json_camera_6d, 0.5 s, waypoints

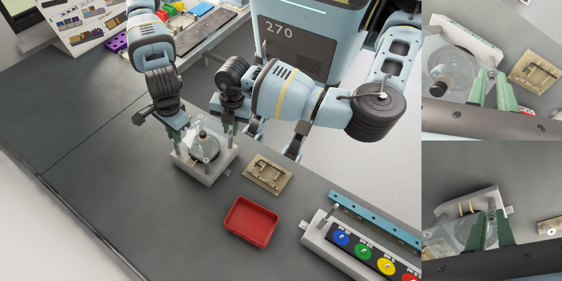R -108 -11 817, 3 60 80, -72 -54 43, 16. L 60 -32 825, 3 60 80, 94 25 -23, 16. Base. Camera 781, -3 -60 -80
{"right": {"position": [-0.108, -0.011, 0.817], "rotation": [-0.692, 0.589, -0.418, -0.721, -0.540, 0.434], "gripper": 0.016}, "left": {"position": [0.060, -0.032, 0.825], "rotation": [0.338, -0.762, 0.552, 0.941, 0.253, -0.227], "gripper": 0.016}, "base": [0.000, 0.000, 0.000]}

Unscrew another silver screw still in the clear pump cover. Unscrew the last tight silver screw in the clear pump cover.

{"right": {"position": [-0.108, -0.012, 0.817], "rotation": [-0.945, -0.245, 0.216, 0.326, -0.763, 0.559], "gripper": 0.016}, "left": {"position": [0.060, -0.032, 0.825], "rotation": [0.996, -0.090, 0.022, 0.085, 0.796, -0.599], "gripper": 0.016}, "base": [0.000, 0.000, 0.000]}
